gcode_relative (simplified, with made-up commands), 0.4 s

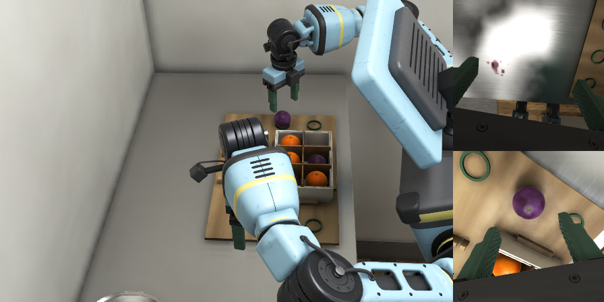R 499 -402 1012, -1 1 -100, -60 -80 0, 68. L 467 174 1158, 0 0 -100, 0 -100 0, 110. Base. Camera 249 972 2074, 22 -71 -66, -97 -24 -6

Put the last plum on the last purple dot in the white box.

T1 G91 G1 X6.1 Y-7.8 Z-0.9
